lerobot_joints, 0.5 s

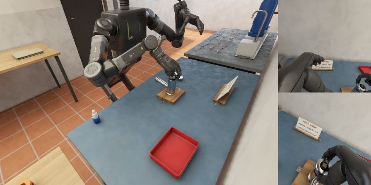R joints 54 47 -52 125 45 -81 68, 454 -129 147, 1 28 -96, 100 1 1, 40, tips 15 20 124, 24 75 126, 5 75 125, -10 41 58, -21 41 53. L joints 43 32 -8 138 52 -95 76, 421 126 322, 21 -71 -67, -98 -18 -11, 96, tips 15 12 123, 21 -106 124, 4 -106 125, -13 -107 122, -28 -104 102. Torso joints 289. Base. Camera 762 -755 546, -54 59 -60, 77 64 -7
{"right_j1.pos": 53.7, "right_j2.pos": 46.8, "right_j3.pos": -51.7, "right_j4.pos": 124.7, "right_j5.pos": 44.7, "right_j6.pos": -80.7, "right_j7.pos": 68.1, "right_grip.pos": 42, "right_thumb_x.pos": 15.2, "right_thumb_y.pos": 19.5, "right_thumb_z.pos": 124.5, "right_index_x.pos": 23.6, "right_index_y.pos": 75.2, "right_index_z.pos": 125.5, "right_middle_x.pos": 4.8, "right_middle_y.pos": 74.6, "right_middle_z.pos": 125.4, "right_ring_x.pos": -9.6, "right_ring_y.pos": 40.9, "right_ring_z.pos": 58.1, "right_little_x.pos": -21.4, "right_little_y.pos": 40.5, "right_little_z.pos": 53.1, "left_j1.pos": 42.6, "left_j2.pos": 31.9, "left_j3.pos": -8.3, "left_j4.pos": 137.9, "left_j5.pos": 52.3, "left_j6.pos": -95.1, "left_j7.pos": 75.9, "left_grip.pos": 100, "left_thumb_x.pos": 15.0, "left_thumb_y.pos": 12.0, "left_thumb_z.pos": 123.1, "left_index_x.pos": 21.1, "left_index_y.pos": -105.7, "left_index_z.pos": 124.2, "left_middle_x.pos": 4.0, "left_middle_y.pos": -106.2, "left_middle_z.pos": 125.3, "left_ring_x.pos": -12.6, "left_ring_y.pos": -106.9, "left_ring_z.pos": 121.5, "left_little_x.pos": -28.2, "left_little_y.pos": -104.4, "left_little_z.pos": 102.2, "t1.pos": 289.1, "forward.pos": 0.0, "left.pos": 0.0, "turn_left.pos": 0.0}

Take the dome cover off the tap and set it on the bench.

{"right_j1.pos": 54.4, "right_j2.pos": 46.7, "right_j3.pos": -51.3, "right_j4.pos": 124.7, "right_j5.pos": 45.5, "right_j6.pos": -81.6, "right_j7.pos": 68.1, "right_grip.pos": 27, "right_thumb_x.pos": 21.6, "right_thumb_y.pos": 70.7, "right_thumb_z.pos": 99.4, "right_index_x.pos": 20.8, "right_index_y.pos": 46.3, "right_index_z.pos": 116.6, "right_middle_x.pos": 5.0, "right_middle_y.pos": 46.3, "right_middle_z.pos": 113.3, "right_ring_x.pos": -10.1, "right_ring_y.pos": 41.8, "right_ring_z.pos": 56.4, "right_little_x.pos": -21.4, "right_little_y.pos": 41.5, "right_little_z.pos": 51.2, "left_j1.pos": 42.6, "left_j2.pos": 31.9, "left_j3.pos": -8.3, "left_j4.pos": 137.9, "left_j5.pos": 52.3, "left_j6.pos": -95.1, "left_j7.pos": 75.9, "left_grip.pos": 100, "left_thumb_x.pos": 15.0, "left_thumb_y.pos": 11.9, "left_thumb_z.pos": 123.1, "left_index_x.pos": 21.1, "left_index_y.pos": -105.6, "left_index_z.pos": 124.2, "left_middle_x.pos": 4.0, "left_middle_y.pos": -106.2, "left_middle_z.pos": 125.3, "left_ring_x.pos": -12.6, "left_ring_y.pos": -106.9, "left_ring_z.pos": 121.5, "left_little_x.pos": -28.2, "left_little_y.pos": -104.3, "left_little_z.pos": 102.2, "t1.pos": 289.0, "forward.pos": -0.1, "left.pos": -0.1, "turn_left.pos": 0.0}
